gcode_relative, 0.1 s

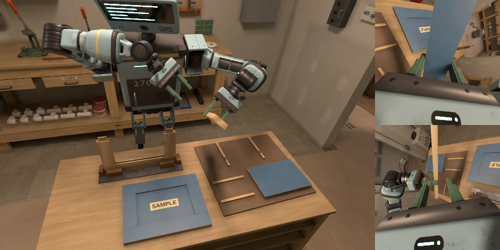R 488 88 441, 36 66 -66, 43 -74 -51, 46. L 500 212 313, 26 -72 -65, -51 -67 54, 55. Base. Camera 1208 -77 869, -76 20 -62, 22 97 3

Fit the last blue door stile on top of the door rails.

T1 G91 G1 X7.7 Y12.4 Z-7.5 A0.6 B0.3 C-1.2 S45.8
T2 G91 G1 X0.9 Y-9.9 Z9.2 A-2.0 B0.4 C2.1 S44.8
